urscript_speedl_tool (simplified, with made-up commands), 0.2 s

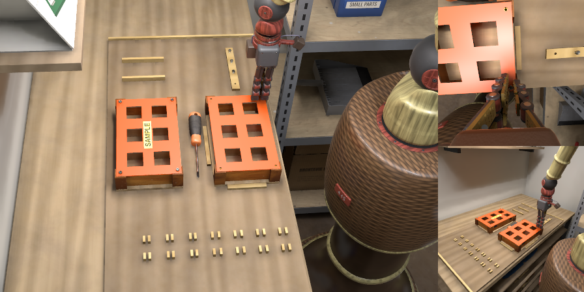R 168 1120 1168, 0 100 -1, -8 1 100, 8. Base. Camera 1208, 4 75 66, 100 -5 0

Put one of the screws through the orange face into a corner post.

speedl(in_tool([-0.002, 0.009, 0.000, 0.01, 0.02, 2.18]), a=5)
rq_move(243)
set_base([0.000, 0.000, 0.00])
